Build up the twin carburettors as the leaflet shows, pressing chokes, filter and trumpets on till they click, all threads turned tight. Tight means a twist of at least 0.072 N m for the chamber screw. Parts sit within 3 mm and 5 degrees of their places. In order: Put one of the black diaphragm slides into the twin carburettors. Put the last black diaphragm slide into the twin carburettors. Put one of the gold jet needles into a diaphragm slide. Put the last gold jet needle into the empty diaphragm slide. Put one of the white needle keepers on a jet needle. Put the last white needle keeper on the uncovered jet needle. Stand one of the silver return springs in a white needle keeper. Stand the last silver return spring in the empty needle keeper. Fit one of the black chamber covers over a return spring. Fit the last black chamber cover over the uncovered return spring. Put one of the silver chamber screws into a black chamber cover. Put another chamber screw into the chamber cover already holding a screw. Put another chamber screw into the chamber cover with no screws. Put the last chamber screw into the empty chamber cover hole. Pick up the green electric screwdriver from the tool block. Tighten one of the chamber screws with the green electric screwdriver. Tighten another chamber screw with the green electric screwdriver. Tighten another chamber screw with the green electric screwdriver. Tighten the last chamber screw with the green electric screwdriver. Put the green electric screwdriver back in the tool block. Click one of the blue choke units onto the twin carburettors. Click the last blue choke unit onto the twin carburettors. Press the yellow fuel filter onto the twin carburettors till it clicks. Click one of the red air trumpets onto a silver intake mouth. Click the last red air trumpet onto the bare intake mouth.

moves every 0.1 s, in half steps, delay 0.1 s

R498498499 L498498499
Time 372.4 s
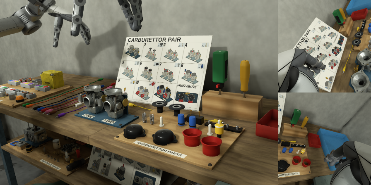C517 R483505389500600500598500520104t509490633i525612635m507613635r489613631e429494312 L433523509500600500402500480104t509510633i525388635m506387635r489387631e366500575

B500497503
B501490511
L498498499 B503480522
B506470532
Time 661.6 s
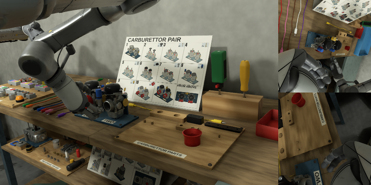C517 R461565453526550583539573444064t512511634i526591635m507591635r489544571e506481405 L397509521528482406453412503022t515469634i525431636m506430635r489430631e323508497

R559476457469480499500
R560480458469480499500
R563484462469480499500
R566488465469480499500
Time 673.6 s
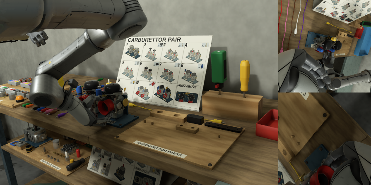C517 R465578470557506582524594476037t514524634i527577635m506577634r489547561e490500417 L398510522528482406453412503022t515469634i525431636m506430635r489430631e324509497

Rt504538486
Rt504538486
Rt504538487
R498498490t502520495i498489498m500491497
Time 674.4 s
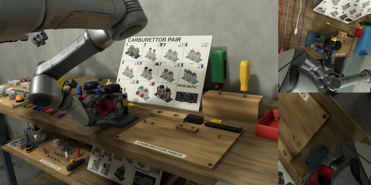C517 R465577469557506582524594476041t514522634i527579636m506580635r489547561e490500417 L397510521528482406453412503022t515469634i525431636m506430635r489430631e323509497

Rt500500499i500501500m500500499
Rt499496499i500505499m500503499
Rt499491500i499508500m500508500r500498505
Rt498491500m501511500r501497507
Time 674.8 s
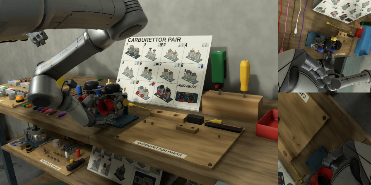C517 R465577468557506582525594476050t513518633i527584635m506584634r489546562e490500417 L397510521528482406453412503022t515469634i525431636m506430635r489430631e323509497

Rt499495500i499504500m501506500r501497507
R501498498t500499500i499501500m500501500r500499506
Rm500497501
Rt500501501
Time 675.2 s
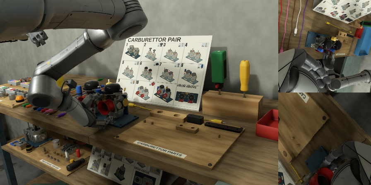C517 R465577468557506582525594476059t512513634i526588635m507589635r489544570e490500417 L397510521528482406453412503022t515469634i525431636m506430635r489430631e323509497

R495498489t500501500r500500501
R483498473t500501500
R474498461
R469496456e482508509
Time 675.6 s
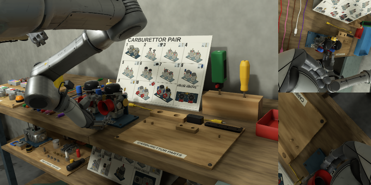C517 R463577465557506582525594476057t513514634i526588636m507588636r489544571e490500417 L397510521528482406453412503022t515469634i525431636m506430635r489430631e323509497

R466486453e476500512
R463472449e473488515
R468464454e471472517
R475468465500502498500e469470518
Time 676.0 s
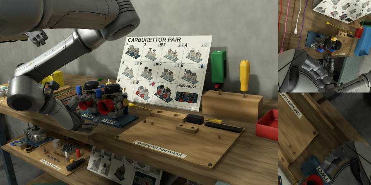C517 R454572454557506582525594476057t513514634i526588636m507588636r489544571e484498420 L397510521528482406453412503022t515469634i525431636m506430635r489430631e323509497

R484478477
R493490489
hold
hold
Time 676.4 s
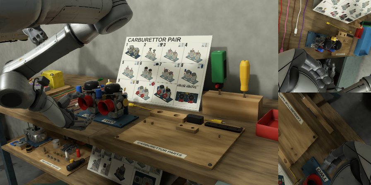C517 R452570451557506582525594476057t513514634i526588636m507588636r489544571e482496422 L397510521528482406453412503022t515469634i525431636m506430635r489430631e323509497

hold
hold
hold
hold
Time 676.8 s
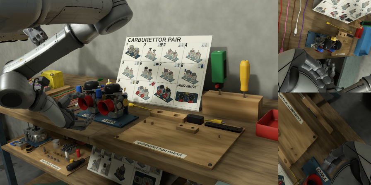C517 R452570452557506582525594476057t513514634i526588636m507588636r489544571e481496422 L397510521528482406453412503022t515469634i525431636m506430635r489430631e323509497

hold
hold
hold
hold
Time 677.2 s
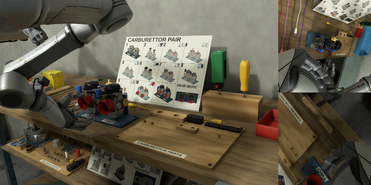C517 R452570452557506582525594476057t513514634i526588636m507588636r489544571e481496422 L397510521528482406453412503022t515469634i525431636m506430635r489430631e323509497

done
